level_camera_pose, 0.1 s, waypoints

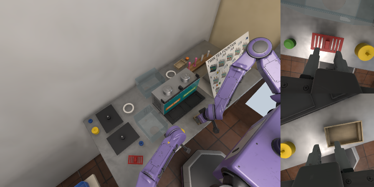R 258 923 382, -11 97 23, 90 0 45, 32. L 55 931 248, -10 99 12, 79 0 62, 34. Base. Camera 1004, -11 83 54, 99 13 0
R564731345489597523590500545032 L514733312490599512579500562034 B500500500

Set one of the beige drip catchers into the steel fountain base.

R564735347489597522589500546032 L514736312491599511579500562034
